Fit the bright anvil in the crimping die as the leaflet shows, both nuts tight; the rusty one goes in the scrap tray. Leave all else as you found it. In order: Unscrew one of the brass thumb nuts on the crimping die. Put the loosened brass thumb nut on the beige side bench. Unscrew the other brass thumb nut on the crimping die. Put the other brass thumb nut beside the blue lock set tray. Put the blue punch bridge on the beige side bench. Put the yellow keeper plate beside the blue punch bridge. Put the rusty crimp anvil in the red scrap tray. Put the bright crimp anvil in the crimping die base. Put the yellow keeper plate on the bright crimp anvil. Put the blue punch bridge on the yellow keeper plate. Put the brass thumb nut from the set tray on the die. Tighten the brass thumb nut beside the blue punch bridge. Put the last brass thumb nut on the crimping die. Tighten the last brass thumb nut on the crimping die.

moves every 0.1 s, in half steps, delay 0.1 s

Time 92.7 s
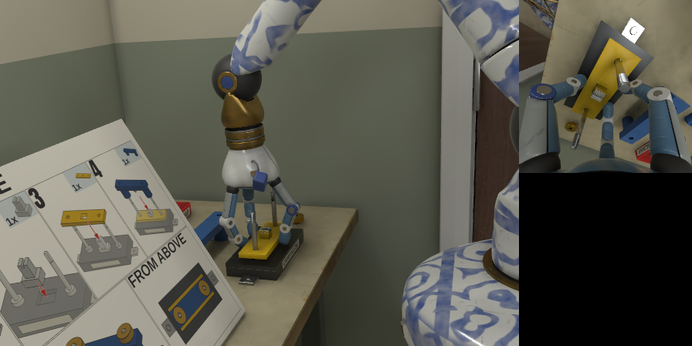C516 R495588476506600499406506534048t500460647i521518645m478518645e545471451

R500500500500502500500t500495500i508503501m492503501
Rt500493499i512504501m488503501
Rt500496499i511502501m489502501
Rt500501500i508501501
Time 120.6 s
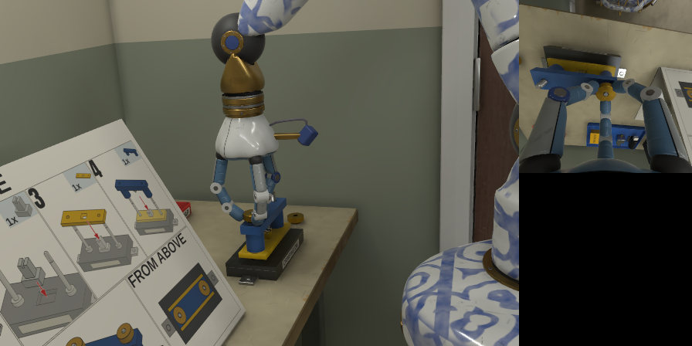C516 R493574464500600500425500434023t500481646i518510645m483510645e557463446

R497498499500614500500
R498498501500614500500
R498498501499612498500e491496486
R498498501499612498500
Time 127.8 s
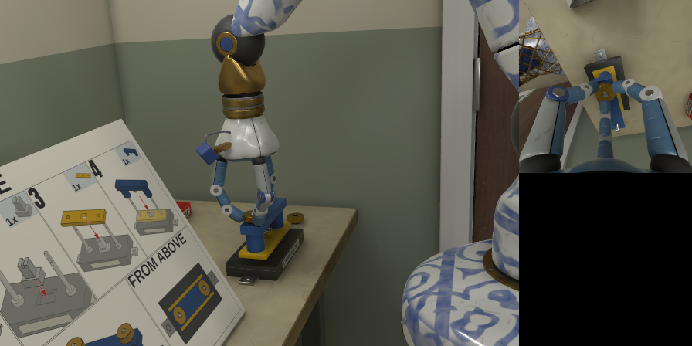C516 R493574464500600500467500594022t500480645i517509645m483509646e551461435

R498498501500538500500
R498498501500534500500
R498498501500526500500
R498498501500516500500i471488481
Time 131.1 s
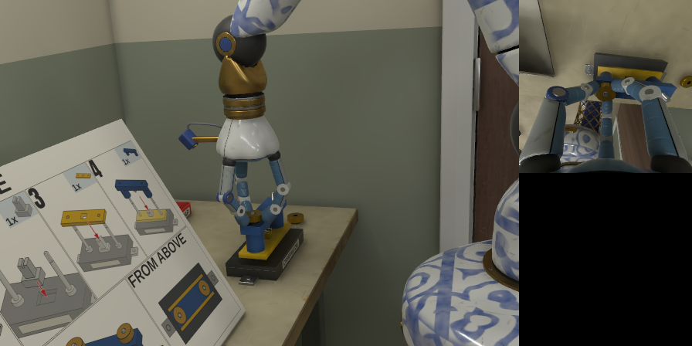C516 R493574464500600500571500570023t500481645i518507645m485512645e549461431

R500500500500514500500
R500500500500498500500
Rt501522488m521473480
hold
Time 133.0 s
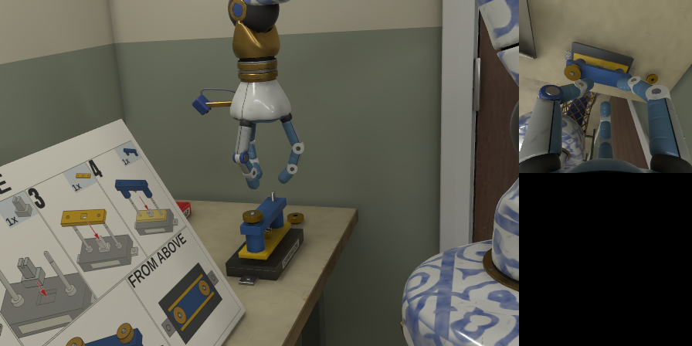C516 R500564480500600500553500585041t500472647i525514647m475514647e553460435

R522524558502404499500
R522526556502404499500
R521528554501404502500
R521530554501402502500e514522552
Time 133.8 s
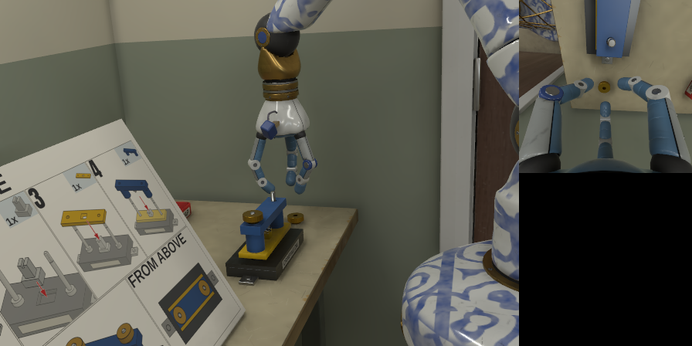C516 R509577504500600500425500566041t500471647i525514647m475514647e556469455

R513538534500420500500
R506534519502438499500
R502520508503466501500
hold
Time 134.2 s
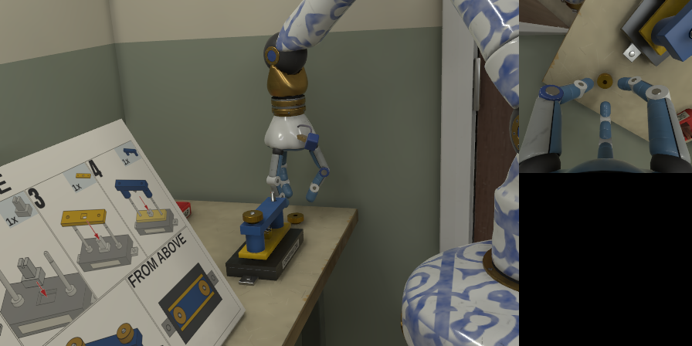C516 R512585511500600500401500513041t500471647i525514647m475514647e558475464

hold
R500498500500500500500
hold
hold
R500500500
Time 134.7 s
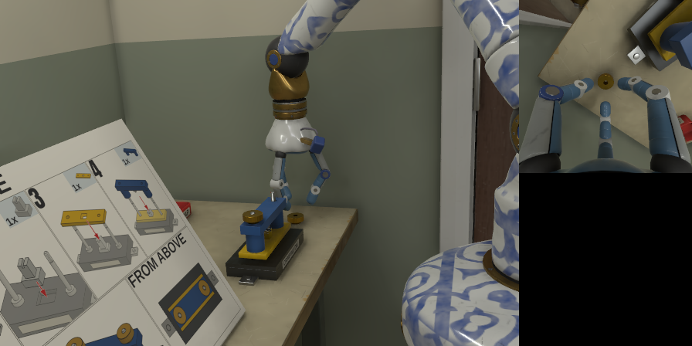C516 R512586511500600500400500508041t500471647i525514647m475514647e559475465

hold
hold
R502502499
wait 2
R500502500
R500518500
R500536500499498498500t500503500i497498500m503498500
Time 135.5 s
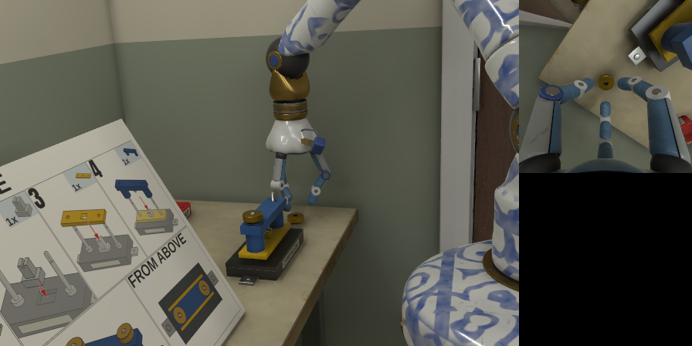C516 R512586511500600500400500508041t500471647i525514647m475514647e559475465

R500536500t500509500i492496500m508496500
R499526498500498500500t500512500i489494500m511494500
R500514500t500502499i497498499m503498499
R500506500500502500500t500505497i493496496m508496496
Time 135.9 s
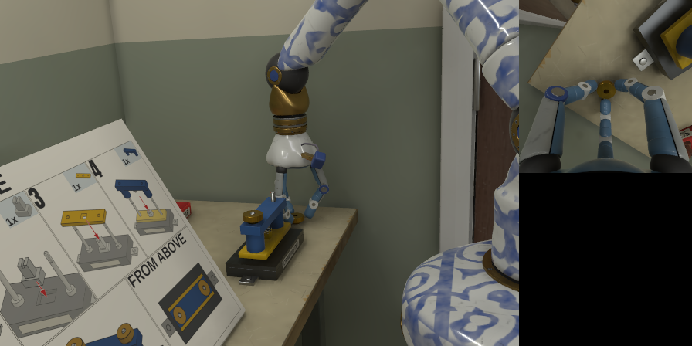C516 R512593511500600500400500507027t500479647i519511647m481511647e557478467

Rt500509495i487493492m514492492
Rt500511496i486493493
Rt500508497i489495496m511494495
hold
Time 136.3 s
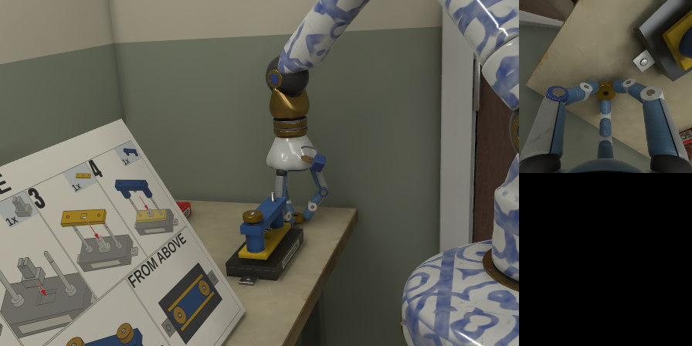C516 R512594511500600500400500507024t500480646i518510645m483510646e557478468

R500496500500496500500i490494496
R499478498500476500500
R499456496500450500500
R496444489500426500500i489493495
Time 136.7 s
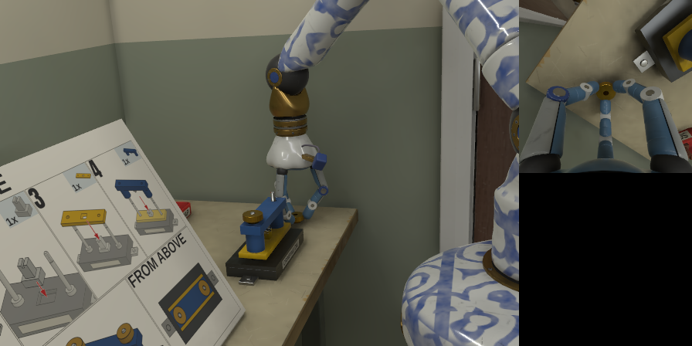C516 R512592511500600500400500501024t500481646i518510646m482510646e557478467

R492444482500410500500t500509496i487492493m513492493
R490448474500402500500t500510496i485492493m515492493
R488452468500402500500t500511495i485491492m515491492
R485454465500400500500e527486494
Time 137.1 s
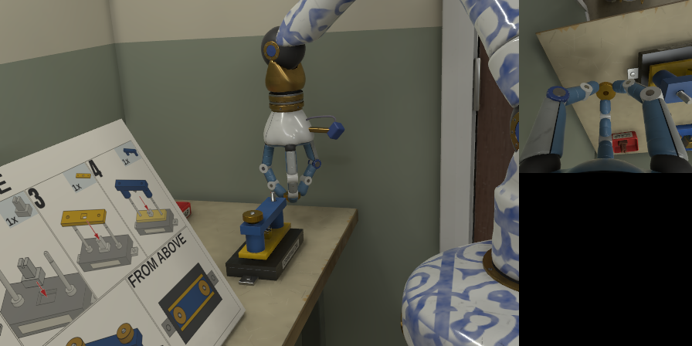C516 R511580508500600501418501443024t500480646i518510646m482510646e563473464

R484460461498400501500e524490497
R482464457498400501500e519490494
R479466452500400500500e516492491
R479470452500402500500
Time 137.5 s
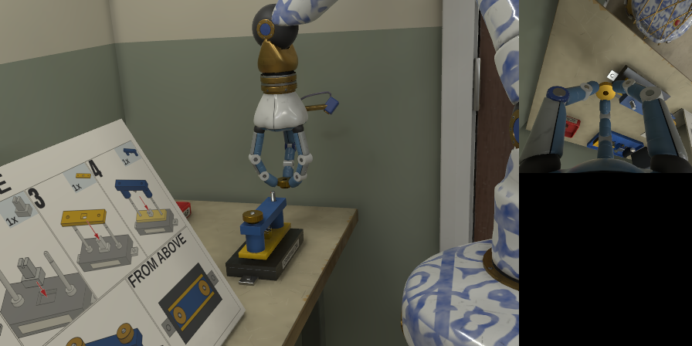C516 R507571499500600501478500402024t500480646i518510646m482509646e568470462

R481476452498404501500
R482484455498412501500
R484490463500428500500
R491496478500458500500
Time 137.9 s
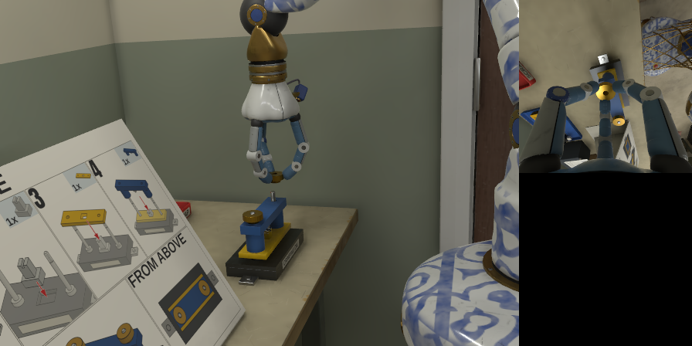C516 R503566490500600501546501411024t500480646i518510646m482509646e571469461

hold
Rt500509496i488493494m513494494
Rt500507497i491494495m511495495
hold
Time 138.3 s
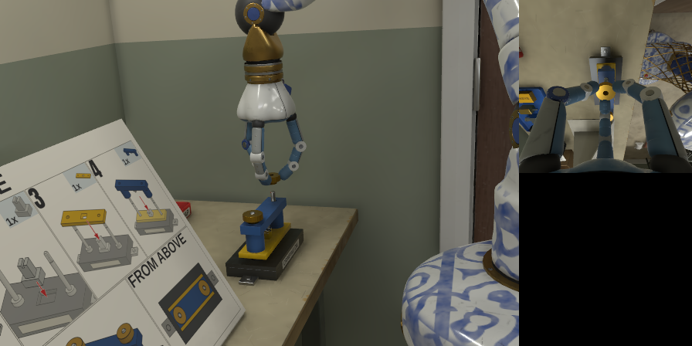C516 R501566487500600501562501421024t500480646i518510646m482509646e571469461

hold
Ri490494496
hold
hold
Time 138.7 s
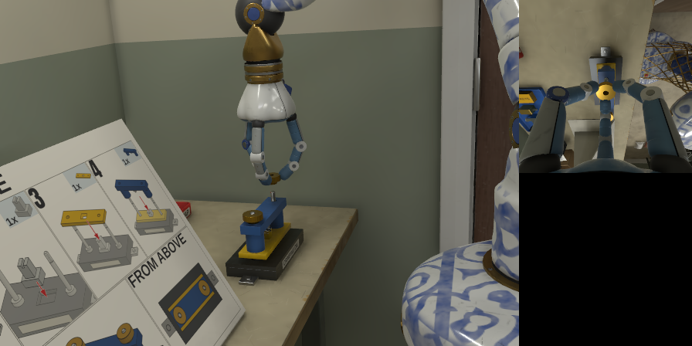C516 R501566487500600501561501421024t500480646i518510646m483510646e571469461

R500504500
R502514499497498499500
R502518499
R501518502
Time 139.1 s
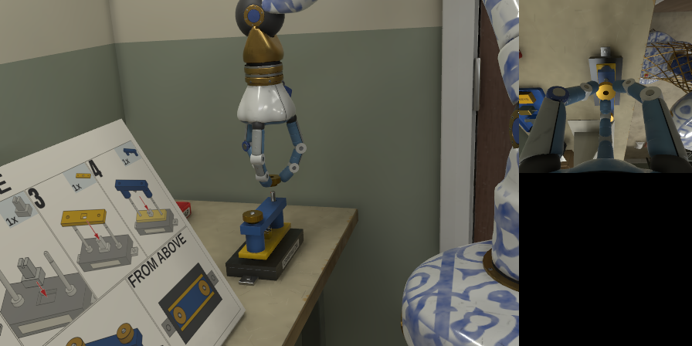C516 R501567487500600500562500421024t500480646i518510646m483510646e571470462

R500512500
R499508498
R499506498
R500506500
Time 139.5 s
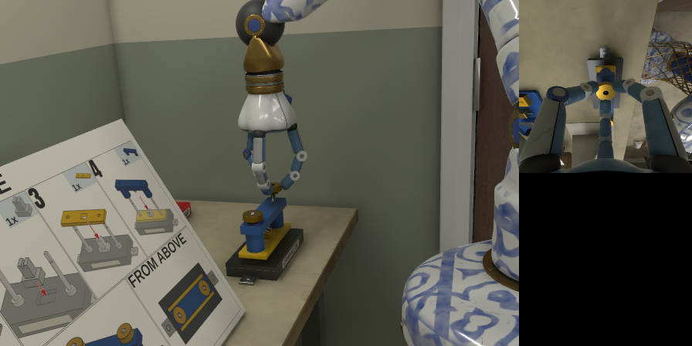C516 R502570487500600499562499421024t500480646i518510646m483510646e570471463

R500504500
R502504499
R502504499
hold
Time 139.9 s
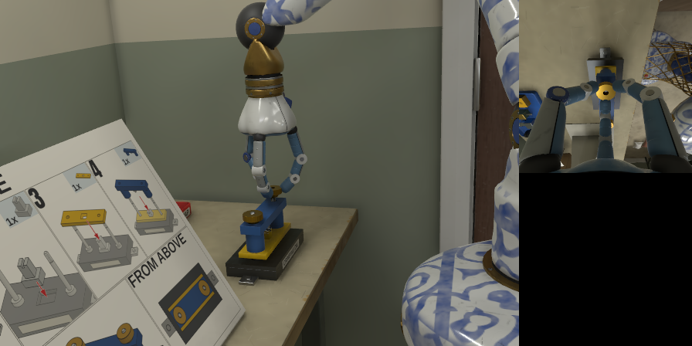C516 R502571487500600499562500421024t500480646i518510646m483510646e570471464

hold
hold
R500502500t500509496i487493493m512493494
R500504500t500510496i486493493
R500504500m513492494
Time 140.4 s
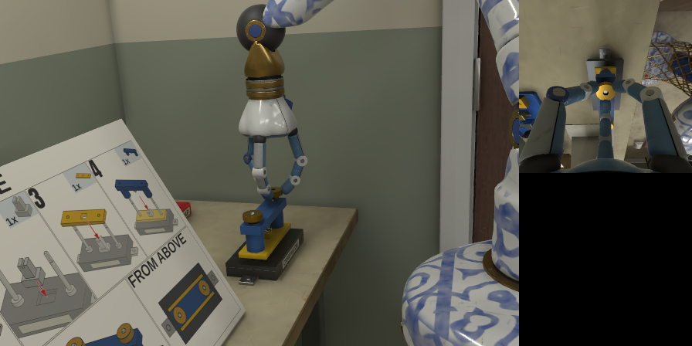C516 R502572487500600499562500421024t500480646i518510646m482510646e570471464

R500504500500508500500i487493494m513493494
R500504500500546500500
R500504500500588500500t500511495i486492493m514492493
R500504500499610498500t500512495i484491492m516491492
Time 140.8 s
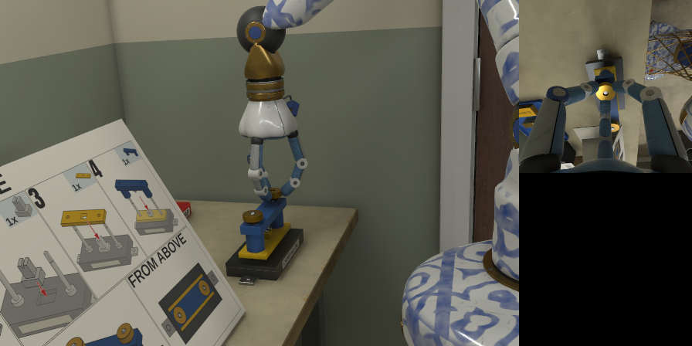C516 R502573487500600500543500410024t500480646i518510646m483510646e569471463

R500502500499614498500t500514493i482490490m518490490
R500502500499616498500t500515493i481490490m519489490
R500504500500616500500
R500502500500614500500
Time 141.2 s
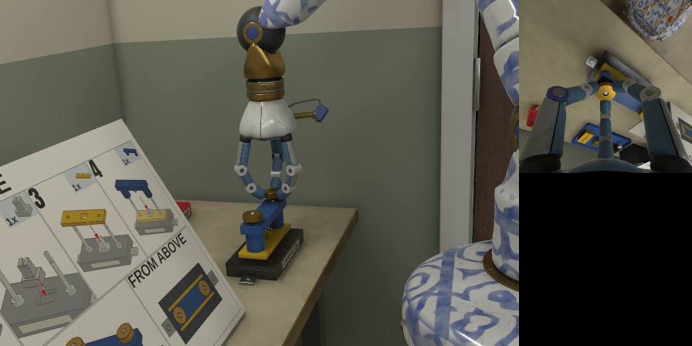C516 R502573487500600499462499407023t500481645i518510646m483510646e564468457

R500502500499614498500
R500504500499616498500
R500502500500614500500e484494484
R498502501500614500500
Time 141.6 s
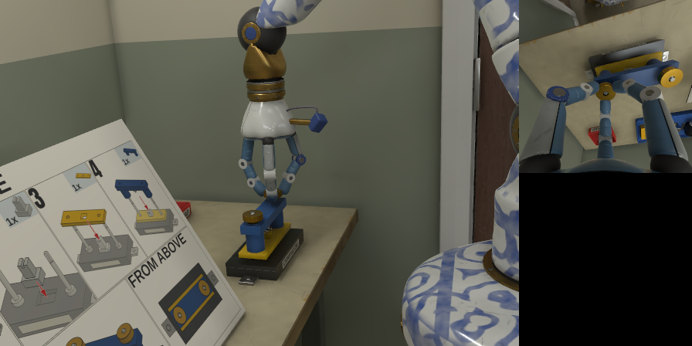C516 R502573487500600500406500465023t500481645i517510646m483510646e560465452

R498502501500614500500
R498502501499614498500
R498502501500616500500
R498502501500616500500
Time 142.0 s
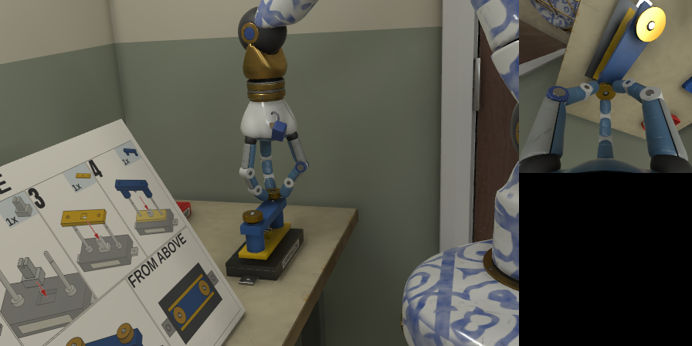C516 R502573487500600500411500546023t500481646i518510646m483509646e557464448

R498502501500614500500
R498504501500614500500
R498502501500614500500
R498502501500616500500e488502489
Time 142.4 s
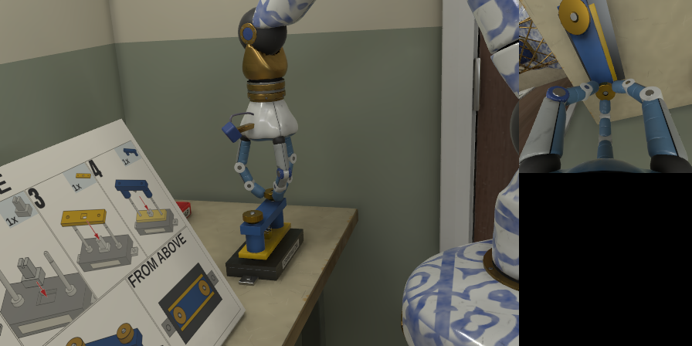C516 R502573487500600500474500597023t500480646i517510646m483509646e553463444

R498504501500616500500
R499502503500614500500
R498502501500614500500
R498504501500614500500
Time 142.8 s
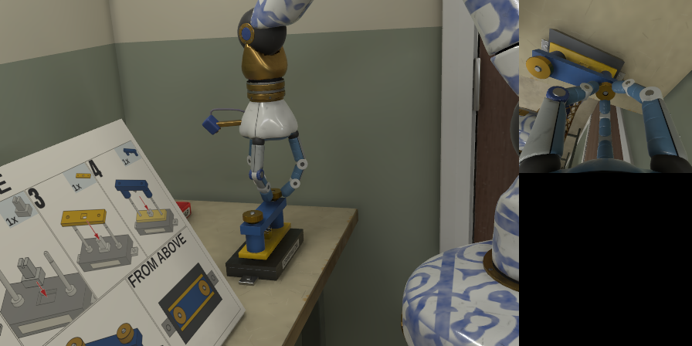C516 R502573487500600500554500584023t500480646i517510646m482509646e551463441

R499504503500616500500t500511495i487492493m515492492
R499504503499614498500t500504499i495497498m505497498
R499504503500608500500t500499500i501500500m499500500
R498504501500572500500t500499500i501501500m499500500
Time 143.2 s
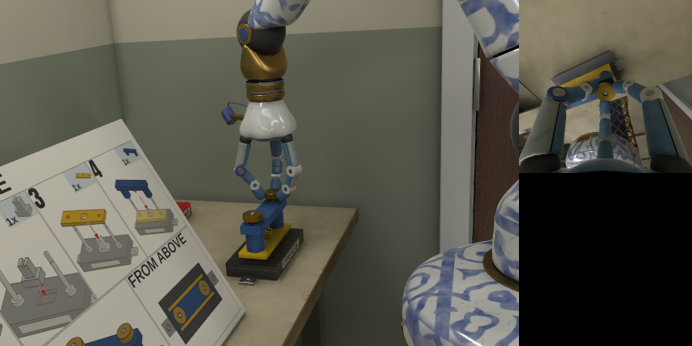C516 R502573487501600500599499517025t500480646i517510646m481510646e547464437

R500502500500522500500t500498500i501501500m499500500
R500502500500460500500t500498500i502501500m499500500
R500500500500414500500t500497500i502501500m498501500
R500500500500392500500
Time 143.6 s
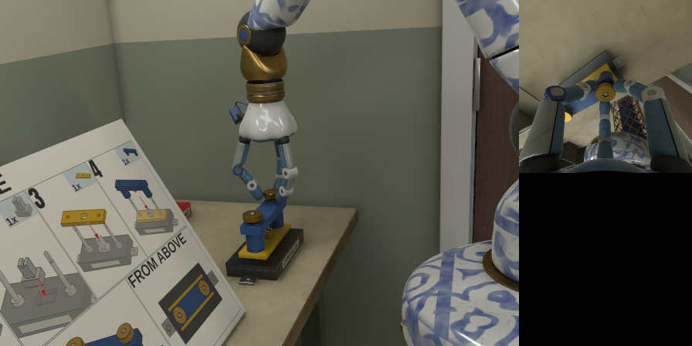C516 R502573487500600500598500517029t500477646i520511646m480510647e546464436

R500500500501386502500t500498500i502501500m498502500
R500498500501386502500t500498500e521498521
R500498500500386500500
R501500502500388500500i501501501m499501500
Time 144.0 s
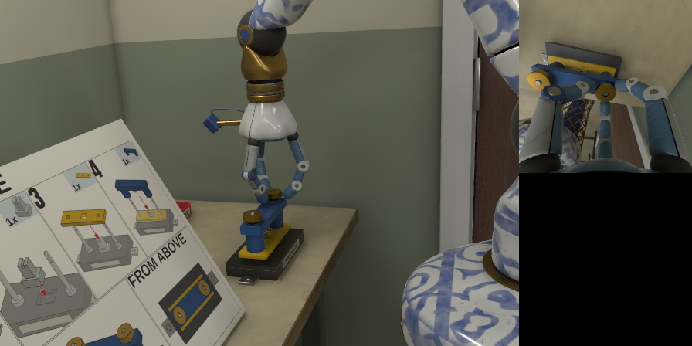C516 R502573487500600500554499584035t500474646i522512646m478512647e550464440

R500500500501388502500
R500500500501388502500
R500498500500388500500
R500500500500386500500
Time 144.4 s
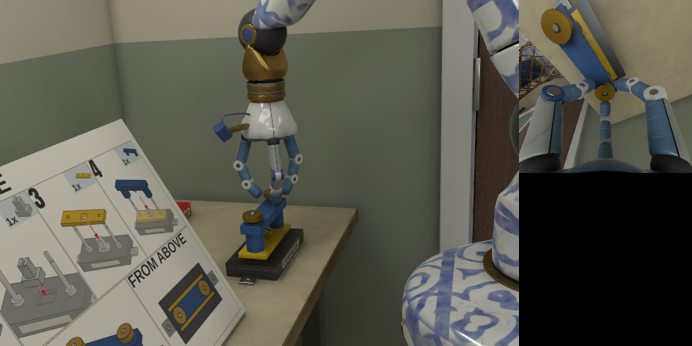C516 R502573487500600501474499597036t500474646i523513647m477513647e553463443

R500500500500388500500
R502500499500386500500
R500500500500386500500e520504523
R500500500500388500500
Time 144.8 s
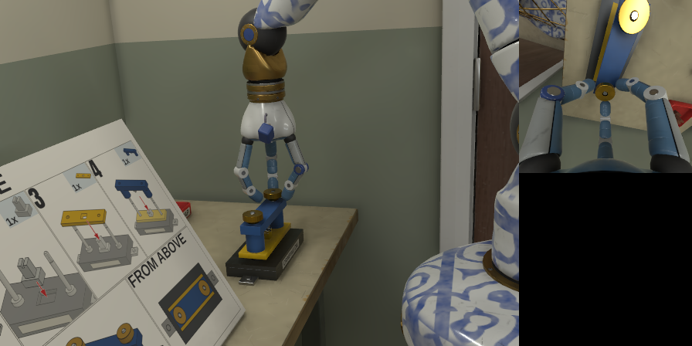C516 R502573487500600500411500546036t500474646i523513647m477513647e556464446

R500498500500388500500
R500498500500388500500
R500500500500386500500
R500500500500386500500
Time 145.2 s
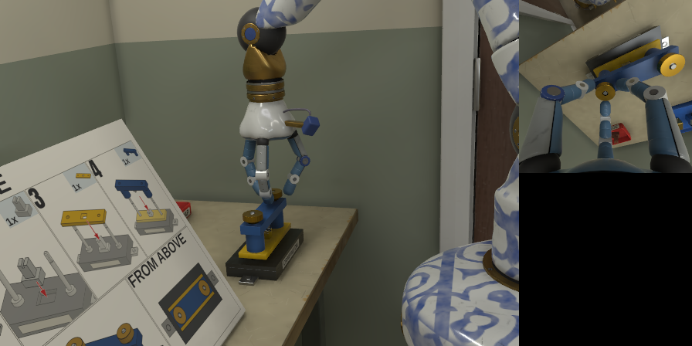C516 R502573487500600500406500465036t500474646i523513647m477513647e559465451

R500500500500386500500
R500500500500386500500e522512529
R500500500498388501500
R500500500498388501500
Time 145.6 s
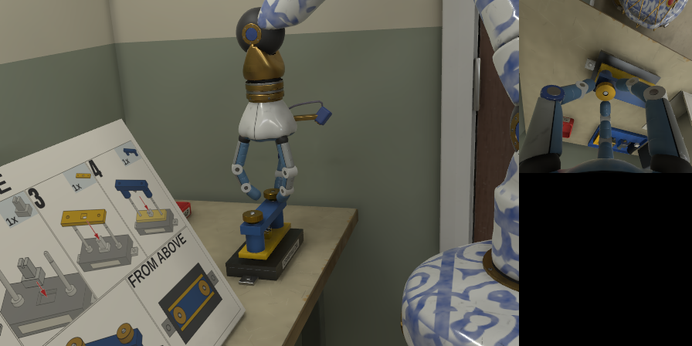C516 R502573487500600500463500407036t500474646i523513647m477513647e563467456

R500500500501388502500t500502501i497498500m503499500
R502500499501386502500t500504501i495497500m505498500
R502498499500394500500t500504500
R500500500500432500500t500505500i496498500m504497500
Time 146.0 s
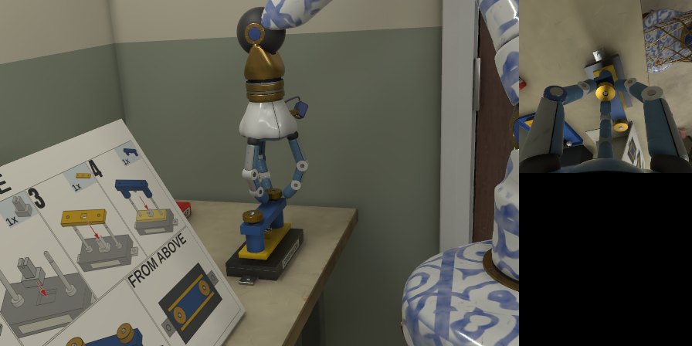C516 R502573487500600500544500410030t500477647i519511647m480512647e567470461

R500500500500472500500t500506498i493496497m506496497
Rt500511495i486492492m513492493
Rt500516492i480488488m520489489
hold
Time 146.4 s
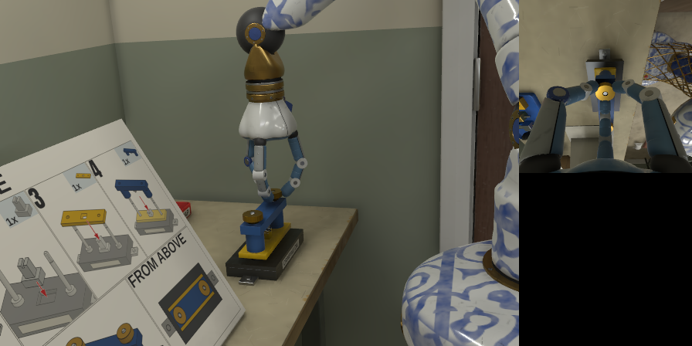C516 R502573487501600500562499422024t500480646i517510646m482510646e569471464

hold
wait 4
R500498500500546500500
R500498500500592500500
R500498500500612500500
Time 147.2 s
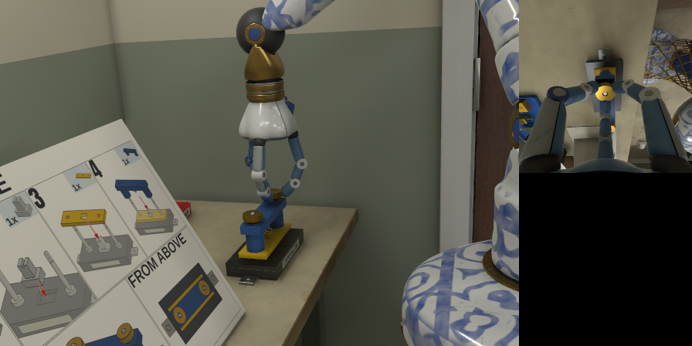C516 R502573487500600500552499414023t500480646i517510646m483510646e568471463

R500498500500612500500
R500496500500614500500e485488478
R500498500499614498500
R500498500499612498500
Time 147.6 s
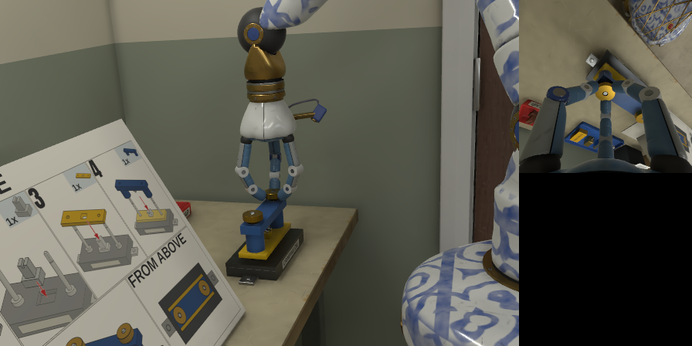C516 R502573487500600500471500404023t500480646i517509646m483510646e564467457

R500498500500612500500
R500498500500612500500
R500498500500612500500
R500496500499612498500
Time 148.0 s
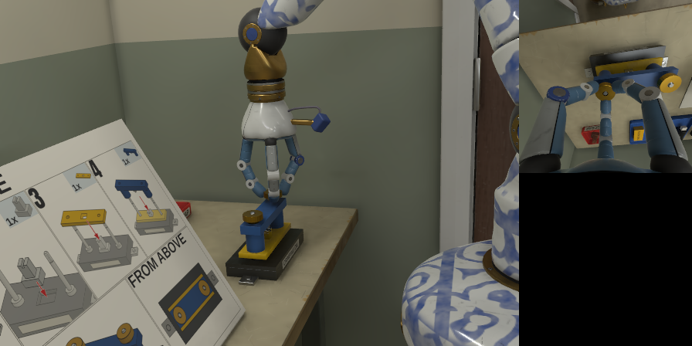C516 R502573487499600500410499456023t500480646i517509646m483510646e560465452

R500498500499612498500
R500498500500614500500
R500496500500616500500
R500498500500614500500
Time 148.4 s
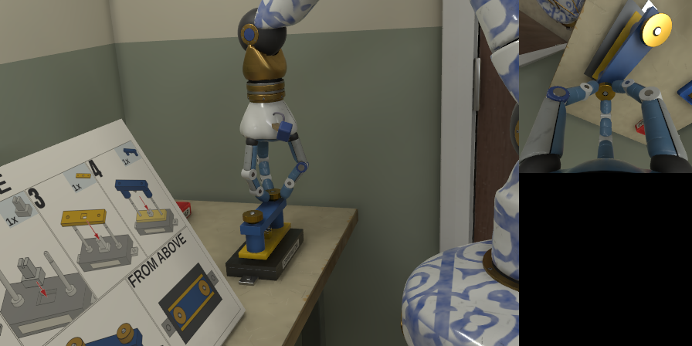C516 R502573487500600500407500537023t500480646i517509646m483510646e557464447

R500498500500612500500e489498487
R500498500500612500500
R498498501499612498500
R498498501499612498500
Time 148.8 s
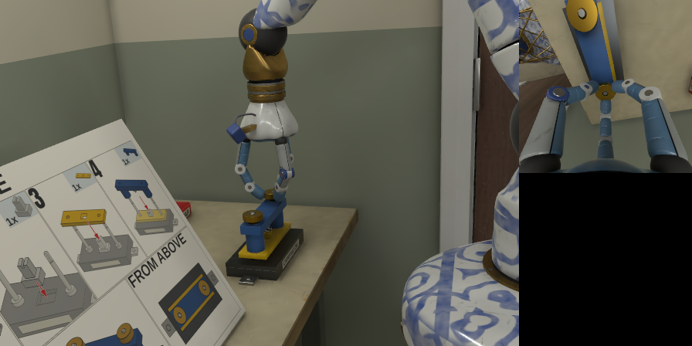C516 R502573487499600500465499594023t500480646i517509646m483510646e554464444

R500498500500614500500
R500498500500616500500
R498498501500614500500
R498498501500612500500
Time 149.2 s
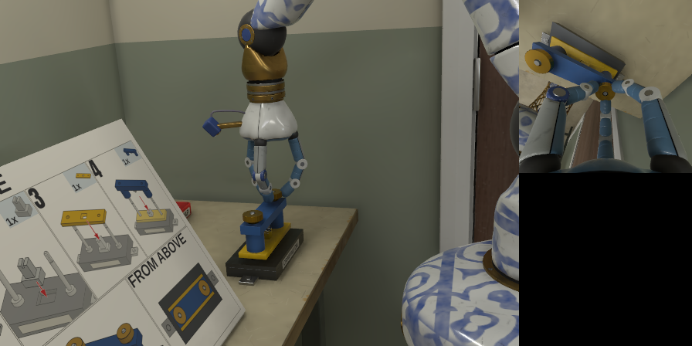C516 R502573487500600500546500589023t500480646i517509646m483510646e550464440

R498498501500612500500t500512495i485493493m514491493
R498498501500612500500t500504499i495497498m505497498
R498498501500606500500t500499500i501500500m500500499e491500490
R500498500500570500500t500498500i501500500m499500500
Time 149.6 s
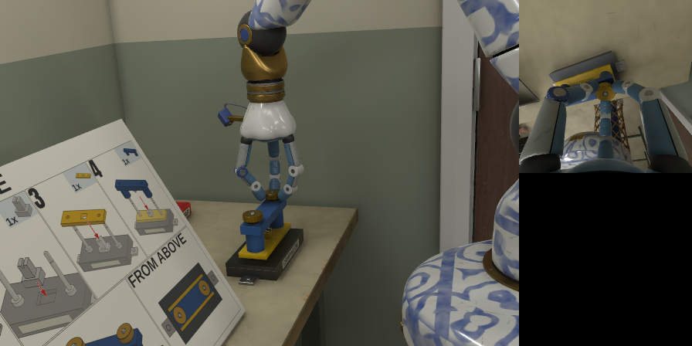C516 R502573487500600500597500526024t500480646i517510646m482511647e547464437

R500498500500522500500t500498499i501500499m499500499
R500500500500460500500t500498500i501501500m499500500
R500500500500412500500t500497500i503502500m497501500
R500500500500390500500
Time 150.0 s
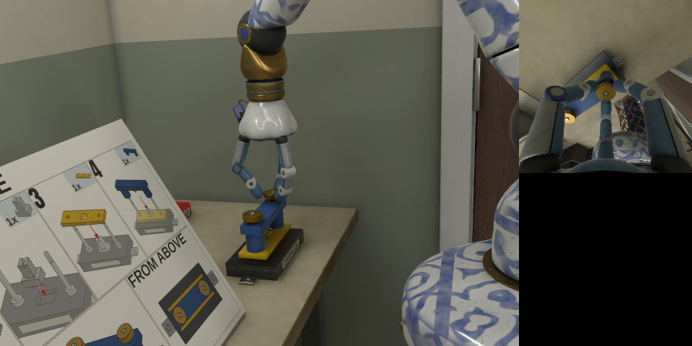C516 R501573487500600500600500508029t500478646i519511646m481512646e547464437

R500500500500386500500
R500500500501386502500t500499500
R503500501501388502500t500499500i501501500m499500500
R502498499500388500500t500499500
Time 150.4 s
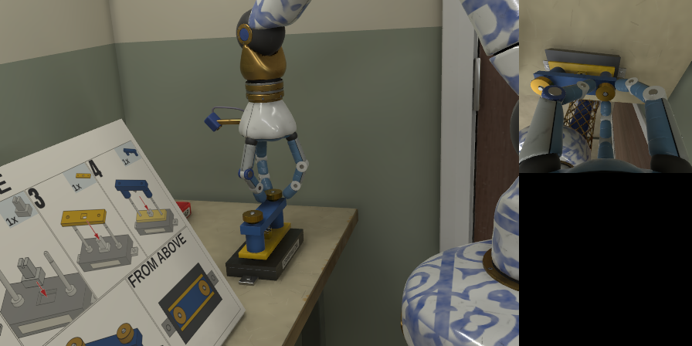C516 R501573487500600500562500578034t500475646i522512647m478513647e549463440

R500498500500386500500
R500500500501386502500t500499500
R500500500501388502500e519502521
R500500500500386500500
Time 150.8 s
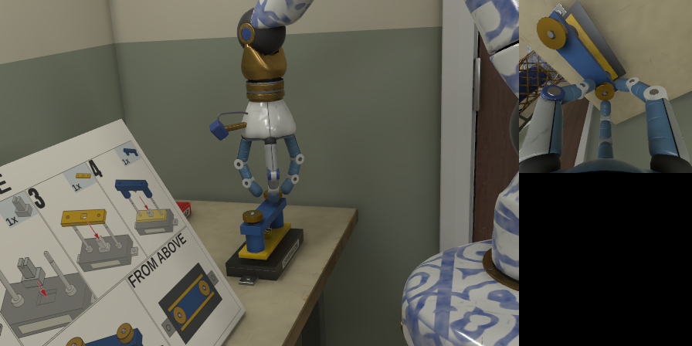C516 R502573487500600500484500599036t500474646i522513647m478513647e553463443

R500500500500386500500
R500500500500388500500
R500500500500388500500
R500500500500386500500
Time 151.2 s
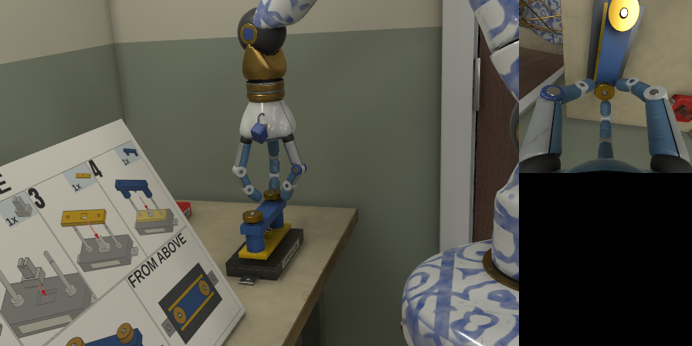C516 R502573487500600500416500555036t500474646i522513647m478513647e556464447

R500500500501388502500
R500500500501388502500
R500498500500388500500e520508525
R500498500500386500500
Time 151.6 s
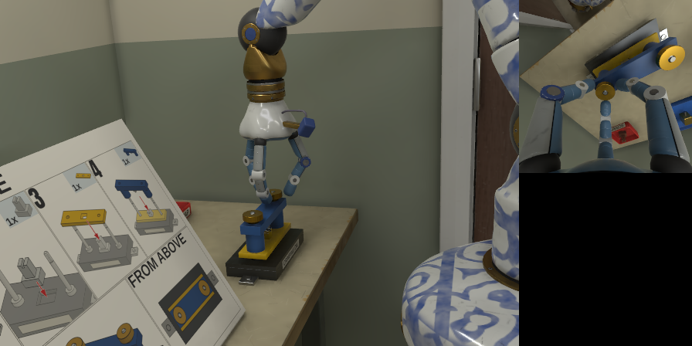C516 R502573487499600500403499475036t500474646i522513647m478513647e559465450

R502500499500386500500
R500500500500388500500
R500500500500386500500
R500500500500386500500
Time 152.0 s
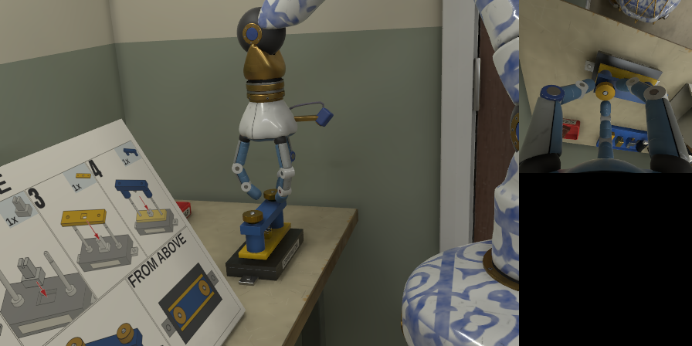C516 R502573487500600500453500412036t500474646i522513647m478513647e563467456

R500500500500386500500t500502501i498498500m502498500
R502500499500388500500t500504501i496497500m504497500e525518532
R500500500499394503500t500505500i496497500m504497500
R500500500498432501500t500506500i496498500m505498500
